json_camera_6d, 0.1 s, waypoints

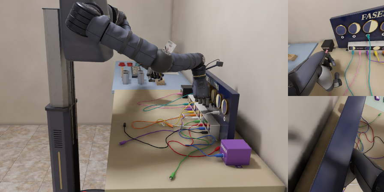R 312 35 1444, 25 67 70, -5 73 -68, 11, tips 16 29 106, 18 65 108, 7 43 69, -10 42 60, -22 41 54. L 73 -79 1685, 18 98 1, -81 15 -57, 12, tips 17 -28 106, 17 -66 107, 6 -44 74, -10 -40 66, -21 -39 59. Base. Camera 558, 2 -96 -30
{"right": {"position": [0.312, 0.035, 1.444], "rotation": [0.968, -0.134, -0.214, -0.049, 0.733, -0.679], "gripper": 0.011, "thumb": [0.016, 0.029, 0.106], "index": [0.018, 0.065, 0.108], "middle": [0.007, 0.043, 0.069], "ring": [-0.010, 0.042, 0.060], "little": [-0.022, 0.041, 0.054]}, "left": {"position": [0.073, -0.079, 1.685], "rotation": [0.558, -0.095, -0.825, -0.810, 0.153, -0.565], "gripper": 0.012, "thumb": [0.017, -0.028, 0.106], "index": [0.017, -0.066, 0.107], "middle": [0.006, -0.044, 0.074], "ring": [-0.010, -0.040, 0.066], "little": [-0.021, -0.039, 0.059]}, "base": [0.000, 0.000, 0.000]}

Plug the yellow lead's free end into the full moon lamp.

{"right": {"position": [0.312, 0.034, 1.444], "rotation": [0.967, -0.130, -0.220, -0.056, 0.733, -0.678], "gripper": 0.011, "thumb": [0.017, 0.029, 0.106], "index": [0.018, 0.065, 0.108], "middle": [0.007, 0.043, 0.072], "ring": [-0.010, 0.041, 0.063], "little": [-0.022, 0.040, 0.056]}, "left": {"position": [0.073, -0.078, 1.685], "rotation": [0.554, -0.090, -0.828, -0.814, 0.149, -0.561], "gripper": 0.012, "thumb": [0.017, -0.028, 0.106], "index": [0.017, -0.066, 0.107], "middle": [0.006, -0.044, 0.074], "ring": [-0.010, -0.040, 0.066], "little": [-0.021, -0.039, 0.059]}, "base": [0.000, 0.000, 0.000]}
